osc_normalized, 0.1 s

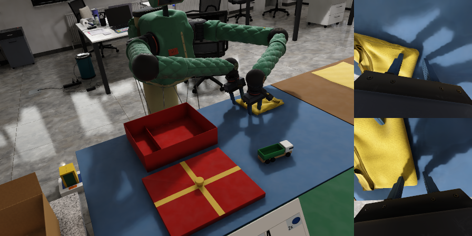R 635 26 25, 18 14 -97, -22 -96 -18, 49. L 765 0 24, -12 20 -97, -22 -96 -17, 50. Camera 1487 -993 761, -70 48 -53, 62 78 -10

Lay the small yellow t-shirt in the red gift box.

[0.002, -0.003, -0.013, 0.000, 0.000, 0.000, 0.11, -0.001, -0.006, -0.009, 0.000, 0.000, 0.000, 0.10]
